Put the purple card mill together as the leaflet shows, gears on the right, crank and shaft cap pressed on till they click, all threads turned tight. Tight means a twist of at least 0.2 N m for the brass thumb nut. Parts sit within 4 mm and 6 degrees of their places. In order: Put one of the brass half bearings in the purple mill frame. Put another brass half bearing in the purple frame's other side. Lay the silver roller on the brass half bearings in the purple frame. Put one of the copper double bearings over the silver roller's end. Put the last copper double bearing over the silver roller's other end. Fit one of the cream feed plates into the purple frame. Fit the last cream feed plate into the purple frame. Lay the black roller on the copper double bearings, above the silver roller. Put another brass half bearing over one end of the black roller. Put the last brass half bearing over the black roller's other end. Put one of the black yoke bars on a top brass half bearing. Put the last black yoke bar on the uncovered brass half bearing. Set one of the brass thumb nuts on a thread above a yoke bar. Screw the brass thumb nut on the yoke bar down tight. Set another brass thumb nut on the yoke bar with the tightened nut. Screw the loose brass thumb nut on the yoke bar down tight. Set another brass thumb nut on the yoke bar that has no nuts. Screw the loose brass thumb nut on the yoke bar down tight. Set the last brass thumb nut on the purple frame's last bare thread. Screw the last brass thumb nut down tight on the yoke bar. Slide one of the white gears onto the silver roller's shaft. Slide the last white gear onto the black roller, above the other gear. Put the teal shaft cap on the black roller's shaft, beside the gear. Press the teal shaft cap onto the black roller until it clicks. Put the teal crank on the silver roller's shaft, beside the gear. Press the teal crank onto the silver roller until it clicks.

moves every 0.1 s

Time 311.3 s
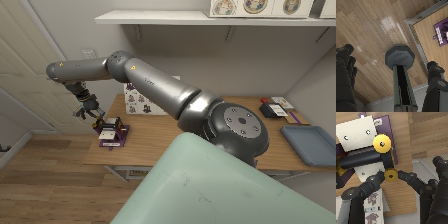C547 R393634359497600501402497518019t500479645i523578645m500516646r477578646e465547338 L361586273500600500560500580126t500576645i523426647m500426647r477426647e393502204 E446548

R502498499500500500500
R502497499t500500499m500501499
R504489499t500498499i500502499m500503499r500502499
R508480503t500494500i500509496m500508500r500509495e506483503
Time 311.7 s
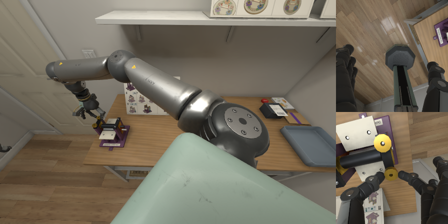C547 R393632359497600500402497517023t500478644i523578645m500519646r477578645e466545338 L361586273500600500560500580126t500576645i523426647m500426647r477426647e393502204 E446548

R524480515500498500500t500493500i500513493m500508500r500514492e521479517
R541485527500497500500t500495501i500517490m500506501r500515491e534483529
R549489533t500498500i500515490r500514490
R552490535500498500500i500512491r500512491
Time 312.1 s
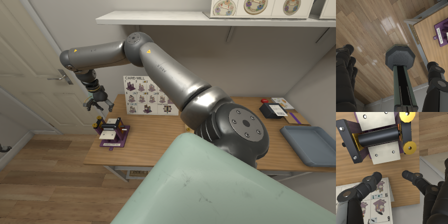C547 R408625370497600501401497515036t500472645i523595635m500526647r477593636e481537350 L361586273500600500560500580126t500576645i523426647m500426647r477426647e393502204 E446548

R552491533500497500500
R552493530500496499500i500504497r500505496
R554497525500497499500i500502498e543494517
R556501519500497500500i500501499
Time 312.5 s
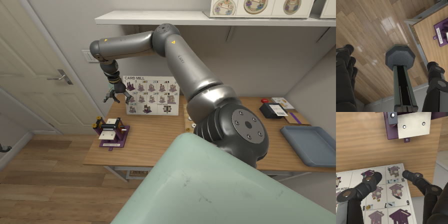C547 R431623383497600501401497510036t500472645i523602630m500527647r477602630e502534360 L361586273500600499560500580126t500576645i523426647m500426647r477426647e393502204 E446548

R558506512500497500500r500501499
R560511507500497499500
R558515502500497499500
R556518497500497500500
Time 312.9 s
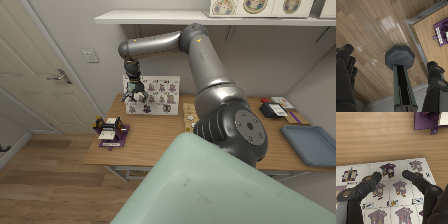C547 R456628387497600501400497505036t500472645i523602629m500527647r477602629e526536365 L361586273500600499560500580126t500576645i523426647m500426647r477426647e393502204 E446548

R556519495499498500500
R557519495500498499500
R557518495500497499500
R557519495500497500500
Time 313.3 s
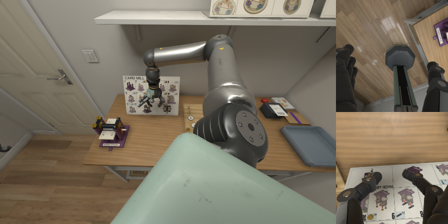C547 R481637385497600500400497501036t500472645i523602629m500527647r477603629e550544364 L361586273500600499560500580126t500576645i523426647m500426647r477426647e393502204 E446548

R557519495500497500500
R557519495500497499500
R557519494500498499500
R556519494500498500500
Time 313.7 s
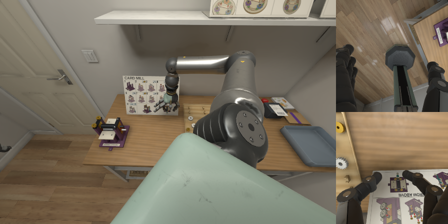C547 R505646383497600500400497497036t500472645i523602629m500527647r477603629e573555356 L361586273500600499560500580126t500576645i523426647m500426647r477426647e392503204 E446548

R557518493500497500500e542518473
R557517491500497499500e538508471
R557515486501497499500e535497470
R555512479501497499500e535493466
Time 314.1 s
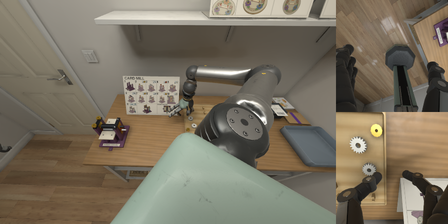C547 R530655379497600499400497492036t500472645i523602629m500527647r477603629e591560342 L361587273500600499560500580126t500576645i523426647m500426647r477426647e392503204 E446548

R552508472500497499500e534487463
R550506467500498500500e532488459
R548504464500498500500e530491455
R543503464500497500500e527494454
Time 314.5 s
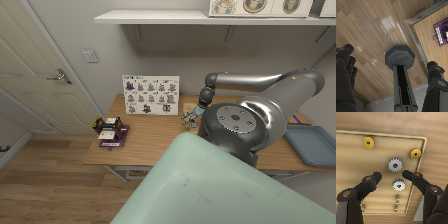C547 R552658366497600500401497488036t500472645i523602629m500527647r477603629e606555323 L360586273500600499560500580126t500576645i523426647m500426647r477426647e392503205 E446548

R533502470
R523501479500499500500
R512500489
hold
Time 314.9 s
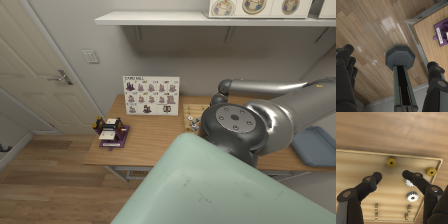C547 R562659357497600500401497486036t500472645i523602629m500527647r477603629e611553311 L360587273500600500560500580126t500576645i523426647m500426647r477426647e392503206 E446548

hold
hold
hold
R501499498
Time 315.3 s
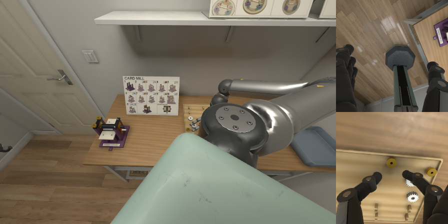C547 R563659357497600499401497486036t500472645i523602629m500527647r477603629e611553311 L360587273500600499560500580126t500576645i523426647m500426647r477426647e392503205 E446548

R501504498
R500513498
R499518499
R499517499e498507507
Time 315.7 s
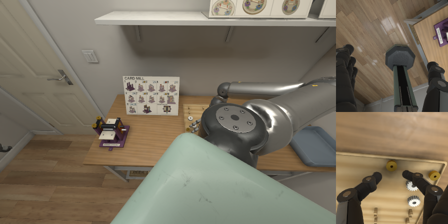C547 R562664357497600499401497486036t500472645i523602629m500527647r477603629e610554313 L360587273500600499560500580126t500576645i523426647m500426647r477426647e392503205 E446548

R500515498e498506505
R501513498e498506504
R500511499
R500511499
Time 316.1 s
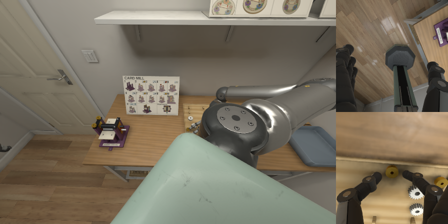C547 R562670357497600499401497486036t500472645i523602629m500527647r477603629e610557315 L360586273500600499560500580126t500576645i523426647m500426647r477426647e392503205 E446548

R501508498
R501503499
R500500499
hold
hold
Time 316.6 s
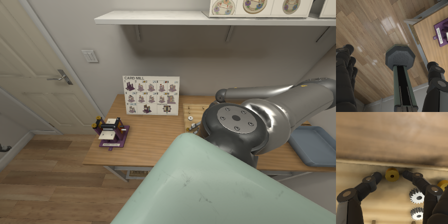C547 R562673357497600499401497486036t500472645i523602629m500527647r477603629e609557316 L360586273500600499560500580126t500576645i523426647m500426647r477426647e392503205 E446548

hold
hold
R499499499
R498499499
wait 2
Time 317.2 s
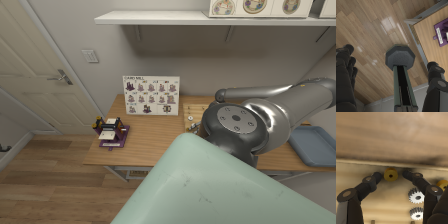C547 R562673357497600499401497486036t500472645i523602629m500527647r477603629e609557316 L360586273500600499560500580126t500576645i523426647m500426647r477426647e392503205 E446548

hold
Rt500503500m500496500
Rt500504500m500495500
Rm500495500
Rt500504500m500495500
Rt500504500m500495500
